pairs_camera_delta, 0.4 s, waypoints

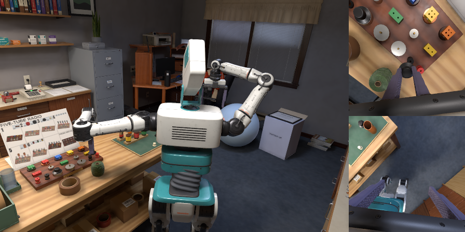R 243 -73 1496, -5 93 37, 100 7 -3, 128. L -523 218 1469, -5 93 38, -21 -38 90, 28. Base. Camera 884, 5 -93 -37

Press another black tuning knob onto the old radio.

R: position x=+0 y=+1 z=+0 | L: position x=-77 y=+20 z=-61 rotation rx=-0.2 ry=-0.2 rz=+0.4 grip=-27 | base forward=+0 left=+0 turn_left=+0.0
